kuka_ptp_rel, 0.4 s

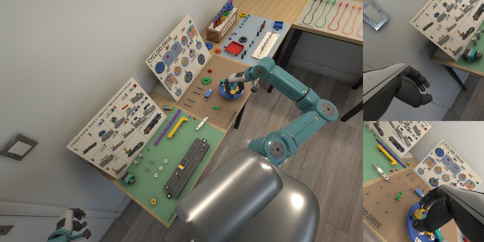R joints 130 122 -101 114 89 -71 -10, 346 -550 104, 0 1 -100, 100 5 0, 38, tips 15 20 125, 24 73 126, 6 73 125. L joints 122 67 -105 104 85 -57 23, 571 318 143, -1 0 -100, -95 30 1, 16, tips 15 -31 125, 24 -63 126, 7 -63 126. Torso joints 210. Base. Camera 156 47 916, 36 -33 -87, -83 -55 -13

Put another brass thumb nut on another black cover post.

R: PTP_REL {A1 -0.18, A2 -0.66, A3 1.56, A4 0.32, A5 0.45, A6 -1.21, A7 0.98}
R: GRIP(37.8)
